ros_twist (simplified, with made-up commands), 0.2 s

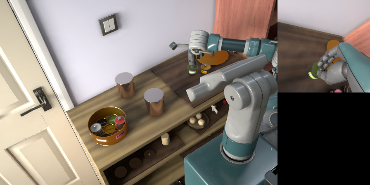R 593 -307 110, 1 0 -100, 82 -58 0, 6, tips 16 34 124, 24 55 126, 6 55 126, -10 41 61, -21 40 56. Base. Camera -173 320 900, 67 -28 -69, -51 -85 -14

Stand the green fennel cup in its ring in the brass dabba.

twist: {linear: {x: 0.002, y: 0.069, z: 0.196}, angular: {x: 0.01, y: 0.00, z: 0.18}}
gripper: {position: 0.000}
thumb: {thumb_x: -0.005, thumb_y: 0.005, thumb_z: -0.001}
index: {index_x: 0.000, index_y: 0.000, index_z: 0.000}
middle: {middle_x: 0.000, middle_y: -0.006, middle_z: -0.002}
ring: {ring_x: -0.002, ring_y: 0.002, ring_z: -0.005}
little: {little_x: -0.001, little_y: 0.000, little_z: -0.007}
cmd_vel: {linear: {x: 0.000, y: 0.000}, angular: {z: 0.00}}
